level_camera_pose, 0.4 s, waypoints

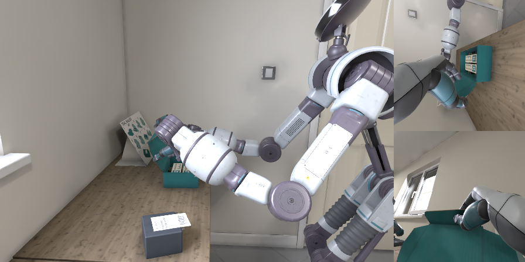R -180 320 1328, -57 25 -78, -44 -90 3, 0, tips 29 56 150, 24 71 155, 5 68 156. L -139 377 1095, -58 67 46, -60 3 -80, 60, tips 22 -17 153, 30 -98 155, 6 -98 154. Base. Camera 1333, 0 24 97, 100 -1 0
R455580582443525422456410503000t500500500i500500500m500500500 L465594524442567546440503420060t500500500i500500500m500500500 B500500500

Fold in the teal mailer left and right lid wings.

R453588582439511422481402501000t497523488i505473489m502485492 L465594524442567546440503420059
